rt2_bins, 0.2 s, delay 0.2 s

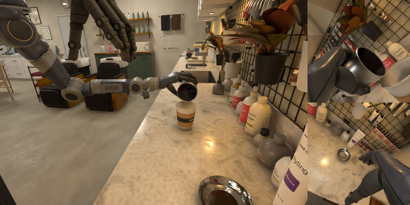R 493 35 356, 0 0 -100, 100 0 0, 96, tips 15 -12 123, 21 106 124, 4 106 125, -13 107 122, -28 104 102. L 648 465 154, 79 26 -56, -58 -1 -82, 74, tips 16 -6 126, 21 -95 126, 4 -95 126, -13 -94 122, -28 -95 107. Camera 657 -238 381, -22 90 -38, 97 22 -4

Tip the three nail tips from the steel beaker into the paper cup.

0 128 128 128 128 128 128 0 128 128 128 128 128 128 128 128 128 128 128 128 128 128 128 128 126 129 139 128 128 98 127 128 127 128 128 128 128 128 128 128 128 128 128 128 128
